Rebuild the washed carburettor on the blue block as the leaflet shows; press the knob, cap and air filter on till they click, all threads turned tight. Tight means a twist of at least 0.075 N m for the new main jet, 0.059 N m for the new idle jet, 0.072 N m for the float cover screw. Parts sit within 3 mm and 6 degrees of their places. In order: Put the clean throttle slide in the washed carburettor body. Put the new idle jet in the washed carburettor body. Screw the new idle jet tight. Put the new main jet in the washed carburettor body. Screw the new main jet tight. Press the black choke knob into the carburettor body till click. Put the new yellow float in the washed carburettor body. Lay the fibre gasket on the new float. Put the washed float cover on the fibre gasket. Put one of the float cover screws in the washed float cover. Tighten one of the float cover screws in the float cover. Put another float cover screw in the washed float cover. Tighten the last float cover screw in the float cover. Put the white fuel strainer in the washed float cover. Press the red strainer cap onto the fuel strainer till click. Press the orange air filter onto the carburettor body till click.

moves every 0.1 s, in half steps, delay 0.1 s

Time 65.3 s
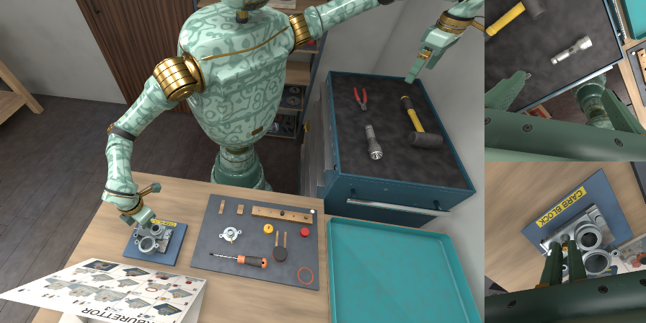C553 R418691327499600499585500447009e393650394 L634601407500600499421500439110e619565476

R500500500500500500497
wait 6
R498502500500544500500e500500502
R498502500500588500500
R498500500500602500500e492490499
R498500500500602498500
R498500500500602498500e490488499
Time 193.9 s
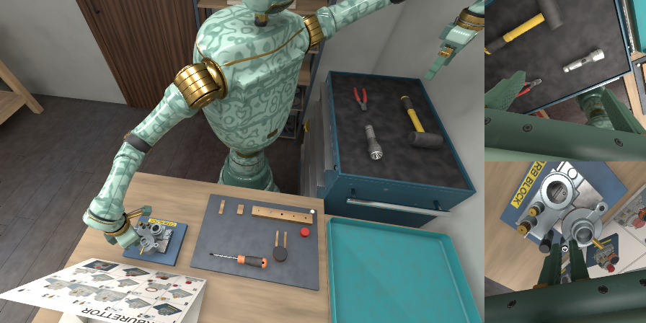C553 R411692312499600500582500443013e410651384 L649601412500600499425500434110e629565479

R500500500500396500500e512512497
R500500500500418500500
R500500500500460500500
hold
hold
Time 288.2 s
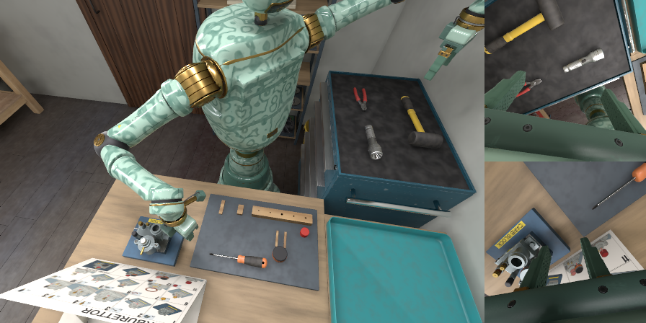C553 R460680315499600500583501444044e404629356 L649601412500600499425500434110e629565479

R604510512500494496500e542474416
R595510511e547484425
R585508508500496498500e557524446
R589510510500496498500e571564465
R599512511500494496500e586576472
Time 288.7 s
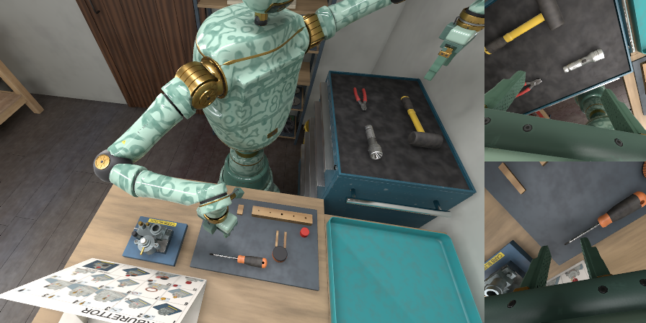C553 R485683318498600500585502447044e419632338 L649601412500600499425500434110e630565479

R603514510500494496500e594570475
R604516512500494498500e600560478
R604516512500494498500e603550484
R602516512500494498500e602544490
R602518512500494498500e600538496
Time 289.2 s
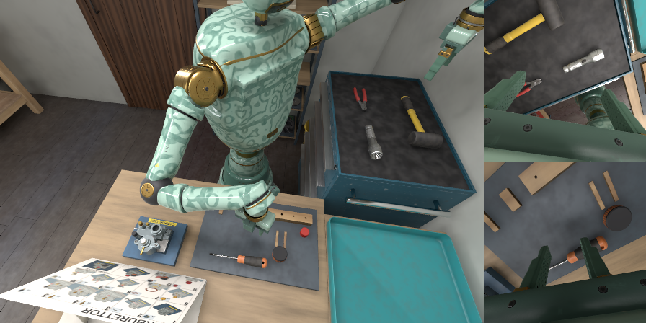C553 R514688321499600501588501452044e447647333 L649601412500600499425500434110e629565479

R602520512498496498500e601532504
R599520511498496498500e599528511
R600522513500494498500e598522517
R600524513500494498500e597518523
R597524511498496498500e595512527
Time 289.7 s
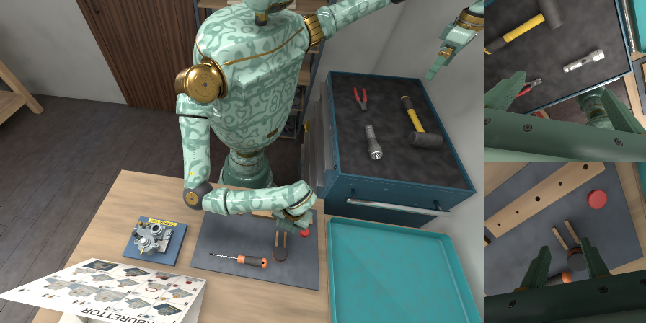C553 R542694324499600501590501456044e475654336 L649601412500600499425500434110e629565479

R577530511498496498500
R545540506
R518536502500498498500
R504518502
hold
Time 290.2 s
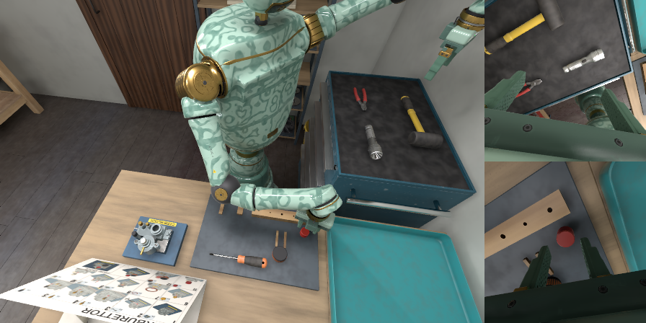C553 R556702325500600500591501459044e487656341 L649601412500600499425500434110e630565479

hold
hold
R498512498
R496526496
R498534498
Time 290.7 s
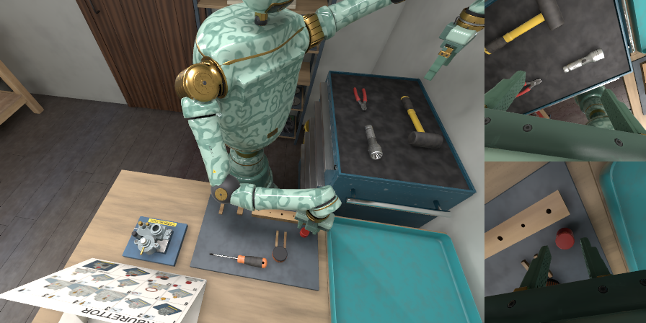C553 R556704325500600500591500459044e486657341 L649601412500600499425500434110e630565479

R500534500
R498526502
R498516500
R500508500
R500504500
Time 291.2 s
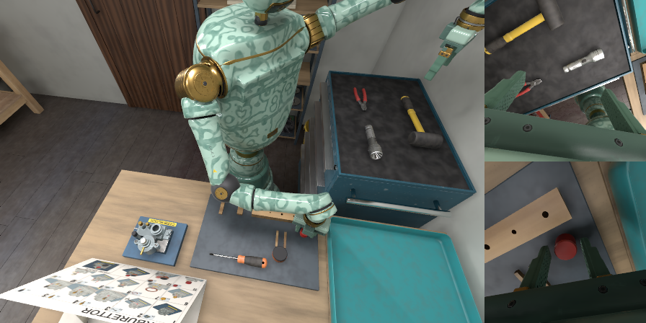C553 R556711325500600500591500459044e486658343 L649601412500600499425500434110e630565479

hold
hold
R500498500500500500460
R500498500500500500460
R500498502500500500460
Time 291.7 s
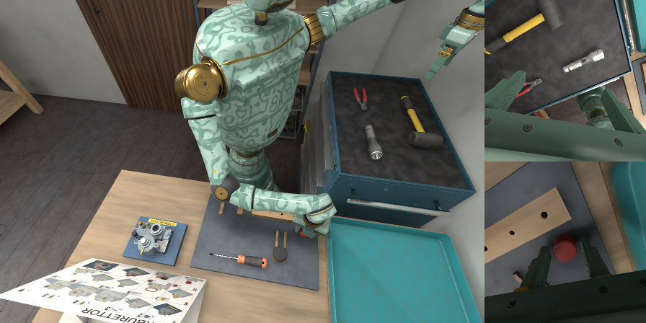C553 R556712325500600500591500459030e486658343 L649601412500600499425500434110e630565479

R500500502500500500490
R498500500500500500490
R498498500500500500490
hold
R500500500
hold
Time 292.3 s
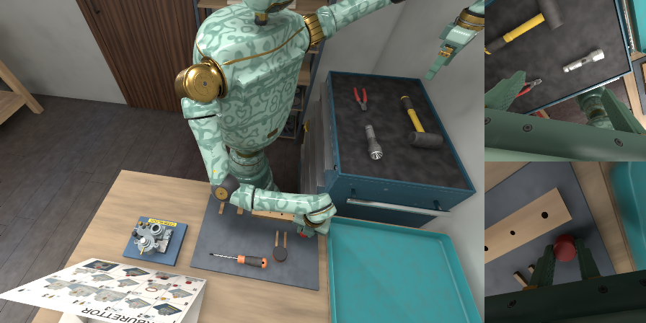C553 R556712325500600500591500459030e486658343 L649601412500600499425500434110e630565479

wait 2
R500476500
R496450500
R480430498500502500500
R457422496500504500500
R429436493502504502500e439488472
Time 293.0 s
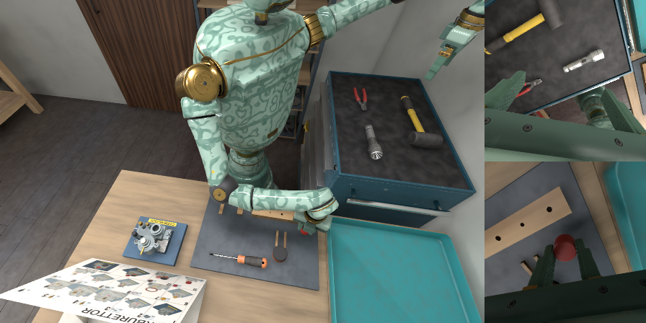C553 R553700325501600499591499458030e481655338 L649601412500600499425499434110e630565479

R407458489502506502500
R399470490502506502500
R395474490502506502500
R394476488500506502500
R394476488500506502500e399468496
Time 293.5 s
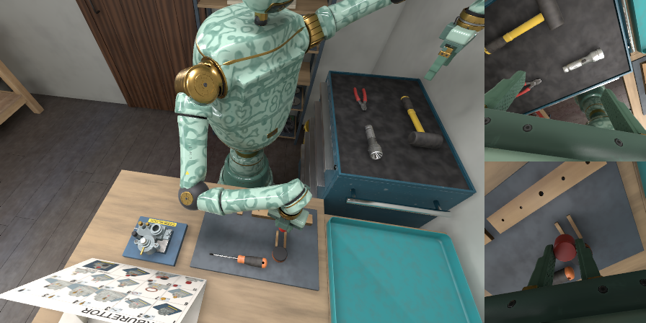C553 R527689322501600499588499453030e455650333 L649601412500600499425499434110e630565479

R393476490502504502500e398464504
R393478490502504502500e396456508
R392480488502506502500e397446514
R392482488502506502500e398436522
R396484488500506502500e404430527
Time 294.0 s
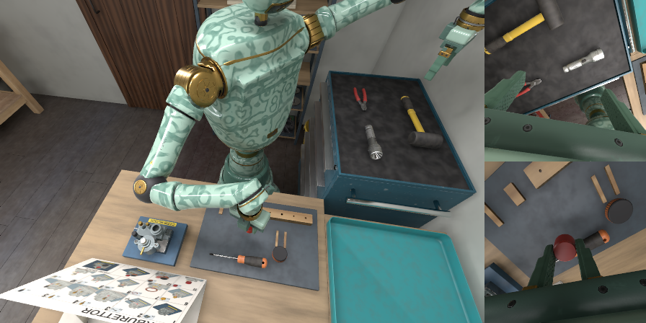C553 R499683319501600500586499449030e426637336 L649601412500600499425499434110e630565479

R403484489500506502500e414428530
R407486491500504502500e426452545
R407488491500504502500e438486564
R401490489500506502500e449512579
R394490488500506502500e460524584
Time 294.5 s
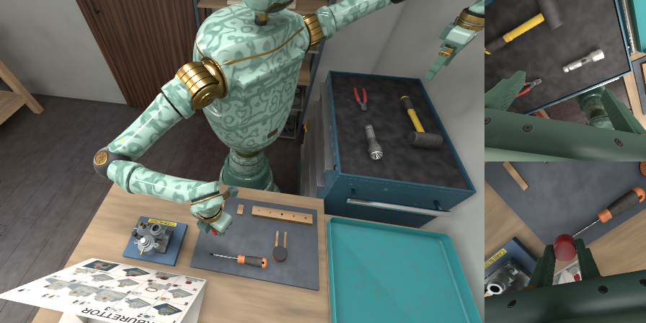C553 R473678316501600500584499445030e407629352 L649601412500600499425499434110e630565479

R388492489500506504500e470524581
R388494489500506504500
R389494491500506504500
R389494491498506504500
R389496491500506502500
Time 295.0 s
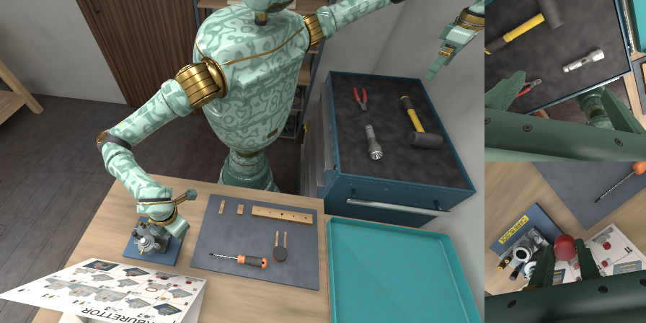C553 R443676313501600500581499441030e401634372 L649601412500600499425499434110e630565479

R391498490500506502500e500516540
R407508491500506502500e507522529
R439526494
R468532497500502502500
R488518501
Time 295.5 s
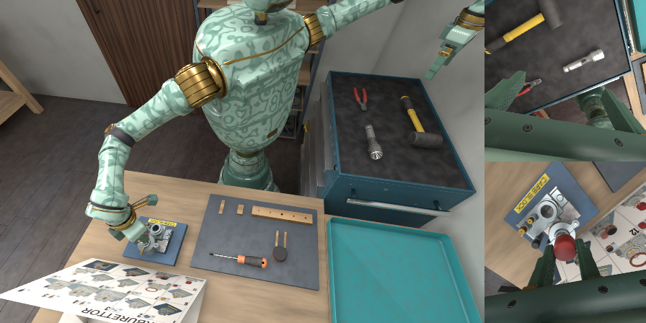C553 R421679310501600500578500437030e403640379 L649601412500600499425500434110e630565479

R496504502
hold
hold
R500502500
R500504500500500502500
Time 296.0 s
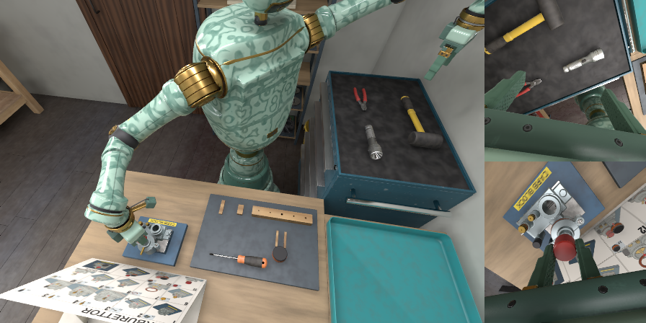C553 R420681310500600500578500437030e403641380 L649601412500600499425500434110e630565479

R498506500
R498508498
R500510500
R500510500
R500510500
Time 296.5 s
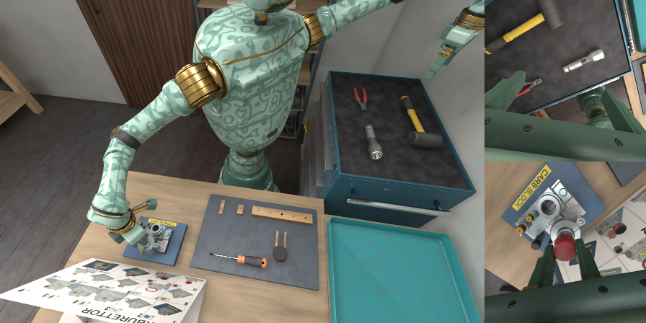C553 R420683310499600500578501437030e404642380 L649601412500600499425500434110e630565479

R500510500
R500510502
R500510502
R500510500
R500510500
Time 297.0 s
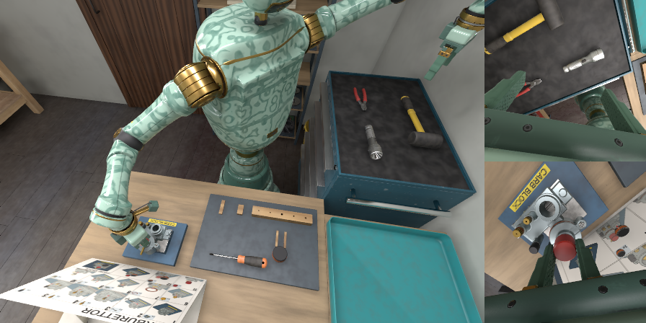C553 R420686310499600500578501437030e405644380 L649601412500600499425500434110e630565479

R500510500
R500510500
R500510500e510516503
R500512502
R500516502
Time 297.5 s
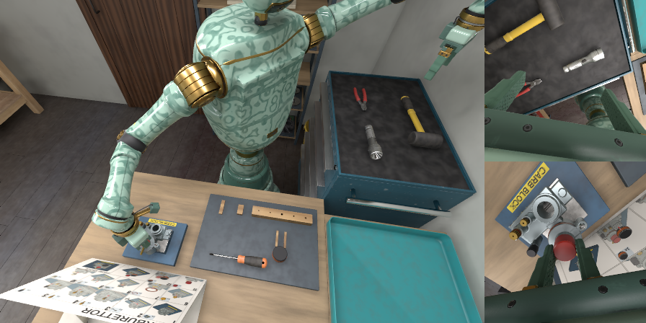C553 R420688310499600500578501437030e407647381 L649601412500600499425500434110e629565479

R498518502
R498522502
R498502500
hold
hold
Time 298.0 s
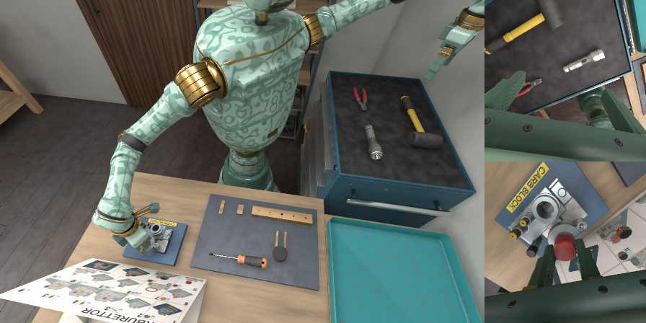C553 R420688310500600500578500437030e407646381 L649601412500600499425500434110e629565479

hold
hold
hold
R500498502
R500496502
hold
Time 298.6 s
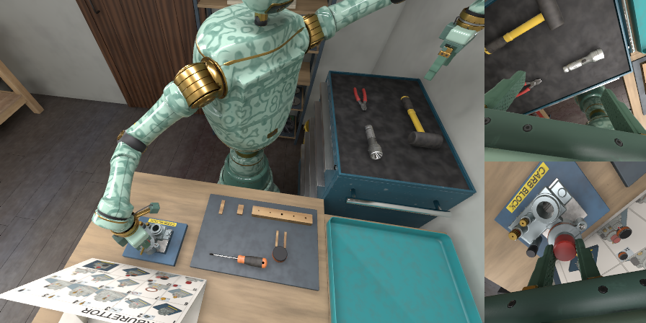C553 R420688310499600500578500437030e407646381 L649601412500600499425500434110e629565479

hold
R500498502
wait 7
R500498502500500500510
hold
hold
R500500500
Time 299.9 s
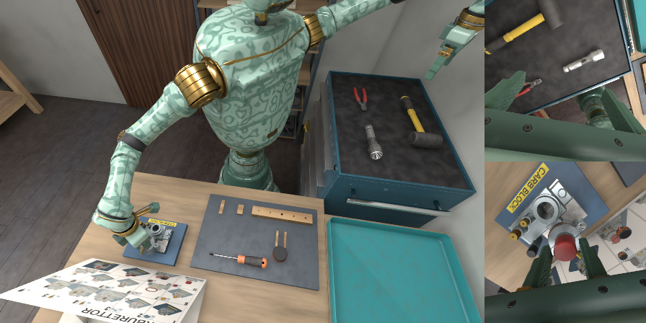C553 R420688310499600500578500437040e407646381 L649601412500600499425500434110e629565479

hold
hold
hold
R500472500
R504446500500502500524
R534442499500504500500
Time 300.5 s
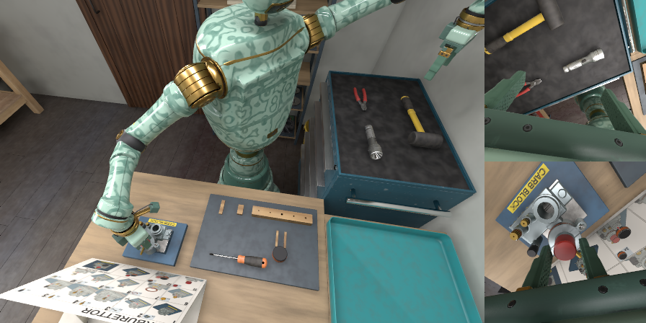C553 R420684310499600500578500437041e404642380 L649601412500600499425500434110e629565479

R566452498500506500500
R588474496500506500500
R600496495502506500500e503482447
R604506494502506498500e512488439
R604508494500506498500
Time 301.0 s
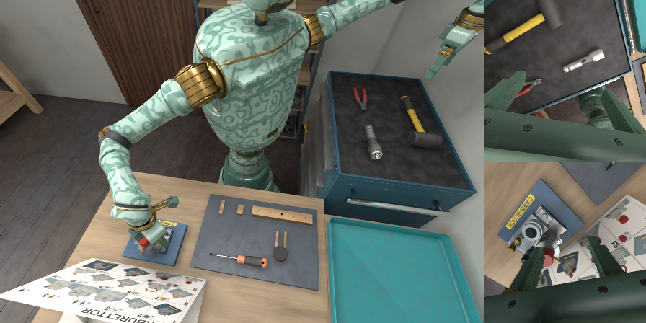C553 R441677309498600500574501433064e402633367 L649601412500600499425500434110e630565479

R604510494500506498500
R606510494500506496500
R606512494500506496500
R604514496500506498500e544464413
R594514495500506498500e552492431
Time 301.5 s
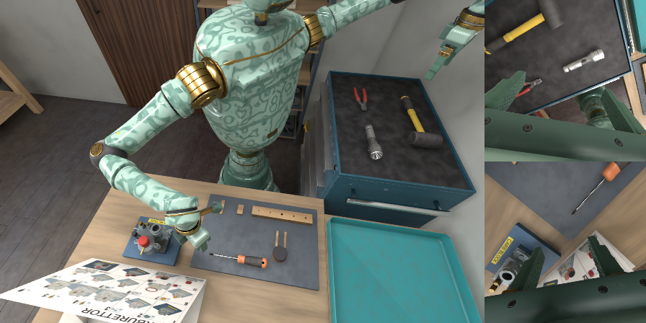C553 R469680308498600501570502428064e410623343 L649601412500600499425500434110e629565479

R586512494500506496500e558534454
R588514496500506496500e569564469
R598520497500504496500
R604522494498504498500
R604524496498506498500
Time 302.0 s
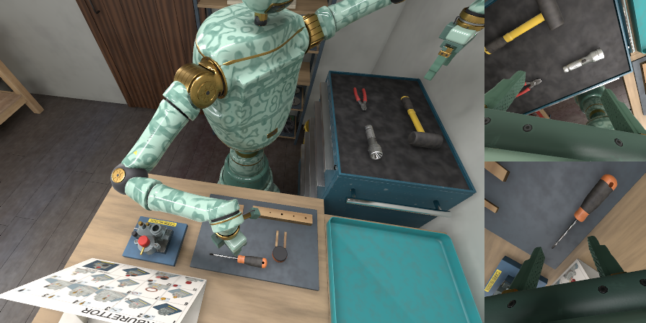C553 R494685307499600501566501424064e431638333 L649601412500600499425500434110e629565479

R602524496498506498500
R600524496500506498500e600546493
R600526496500506498500e600542498
R598530497498506498500e599534505
R578536497498506498500
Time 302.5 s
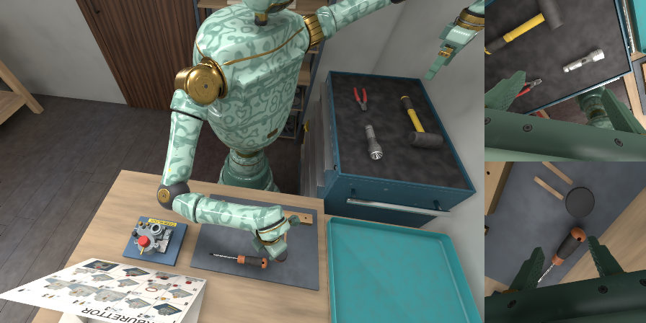C553 R522693305499600501561501421064e458649331 L649601412500600499425500434110e629565479

R546542500498504498500
R520534500
R506516499
hold
hold
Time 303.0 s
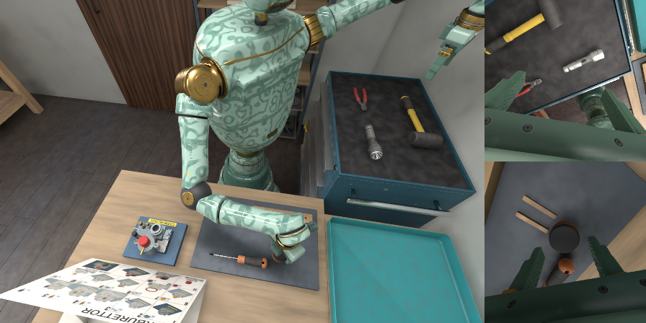C553 R531701305500600500559501419064e465653334 L649601412500600499425500434110e629565479

hold
R500512502
R498524502
R498532502
R500534502
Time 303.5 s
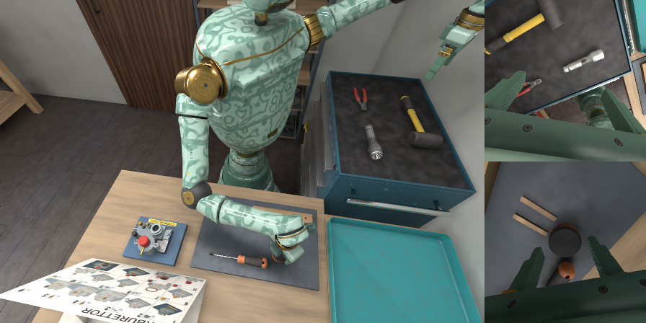C553 R531705305500600500559500419064e465654335 L649601412500600499425500434110e629565479

R500526502
R498514500
R500508500
R500504500
hold
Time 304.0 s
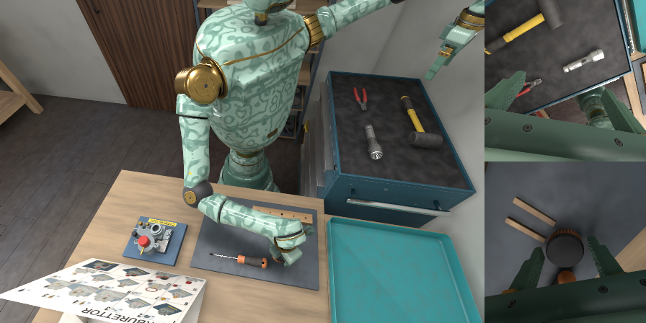C553 R531710306500600500559500419064e466655337 L649601412500600499425500434110e629565479

hold
R500500500500502500480
hold
hold
hold
hold
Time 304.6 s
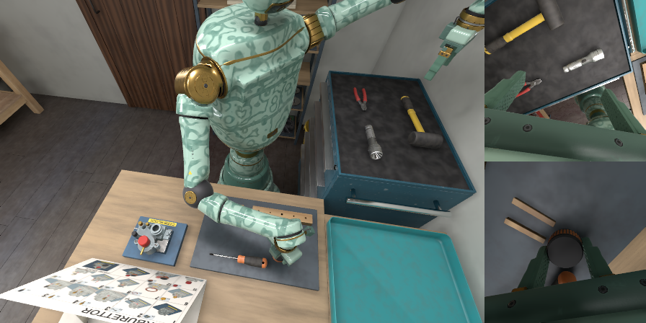C553 R531710305500600500558500419047e466655337 L649601412500600499425500434110e629565479

hold
R498476502500500500497
R496450502
R486426501
R470414505500500500497
R443424509e440468480
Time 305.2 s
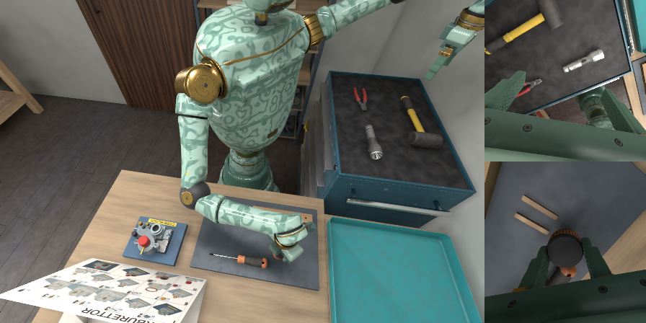C553 R527695306500600499558499419046e461650332 L649601412500600499425500434110e630565479

R415444514
R401458515
R397464518
R397468518
R395470518e397438520
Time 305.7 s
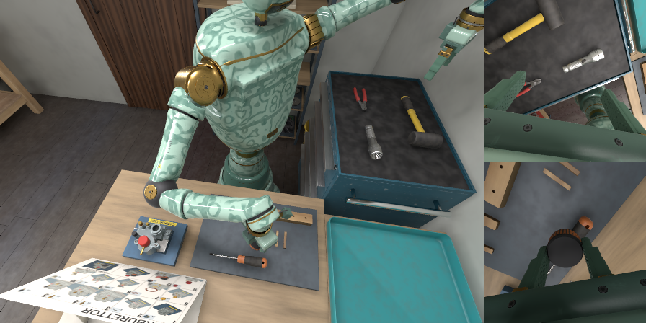C553 R505684310501600499558499419046e433638332 L649601412500600499425499434110e630565479

R397472518e402428525
R401476515e406400525
R417480514e424402525
R437486512e449454533
R445490509e463514550
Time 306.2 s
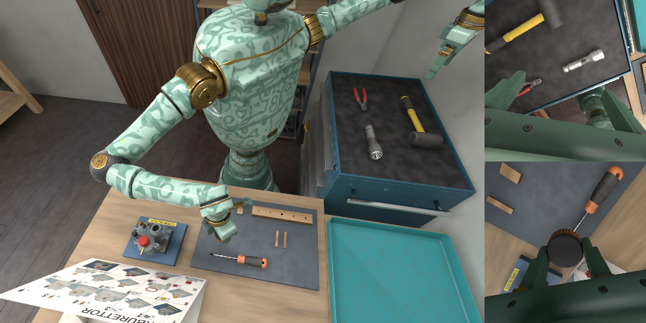C553 R480677314501600499558499419046e411619340 L649601412500600499425500434110e629565479

R439490510e466538564
R419488514e462544584
R399488516e461544600
R389492519
R387494519500500504500
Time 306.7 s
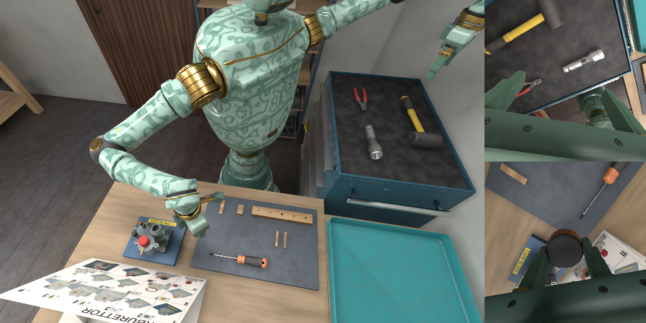C553 R459674317502600500559499419046e401631365 L649601412500600499425499434110e630565479

R389496519
R391500520
R395512520e506530580
R407526517e512532565
R445542511e518534542
